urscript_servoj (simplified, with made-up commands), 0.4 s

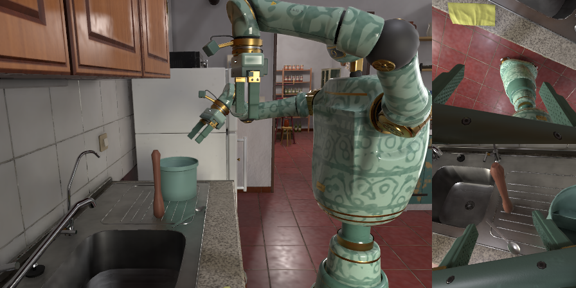R joints 81 35 -65 109 78 -99 84, 575 -118 278, 69 16 -70, 23 -97 0, 80. L joints 134 41 -110 77 164 -130 81, 492 292 409, 1 0 -100, 0 -100 0, 110. Torso joints 404. Camera 665 983 475, -15 -97 -20, -99 15 -2
right: servoj([1.4132, 0.6111, -1.1383, 1.8996, 1.3664, -1.7361, 1.4647])
right: rq_move(70)
left: servoj([2.3402, 0.7175, -1.9172, 1.3485, 2.8608, -2.2729, 1.4212])
left: rq_move(0)
set_torso([0.404])

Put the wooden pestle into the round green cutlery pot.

right: servoj([1.4183, 0.4190, -1.1258, 1.4888, 1.2453, -1.5435, 1.1937])
left: servoj([2.3407, 0.7177, -1.9173, 1.3491, 2.8617, -2.2729, 1.4217])
